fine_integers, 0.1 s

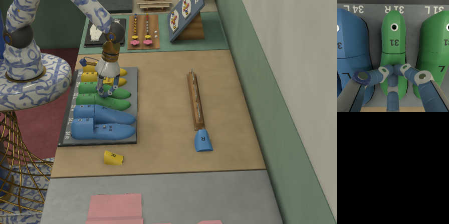R 377 -172 77, -24 1 -97, 48 87 -11, 0, tips 0 -7 147, 7 4 148, -7 4 148. Base. Camera 566 -1792 1078, 3 83 -56, 100 -4 -2
37742,-17161,7700,-7464,-28085,710,11,0,-742,14729,721,424,14761,-720,428,14775,0,0,0

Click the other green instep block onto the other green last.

37707,-17172,7482,-7468,-28088,728,0,0,400,14067,-780,-477,13746,732,-474,13761,5,-7,-1
